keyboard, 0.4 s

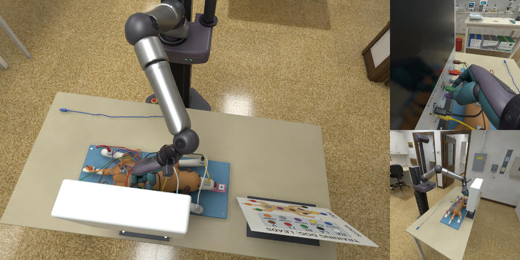R -126 810 169, -11 81 -58, -98 0 19, 0, tips 16 37 124, 16 59 126, 7 45 63, -10 43 56, -22 42 51. Base. Camera 1079, 5 90 44, 100 -5 0

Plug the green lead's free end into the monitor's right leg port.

> d4 f1 s8 thumb 1 1 -1 index 1 -1 -1
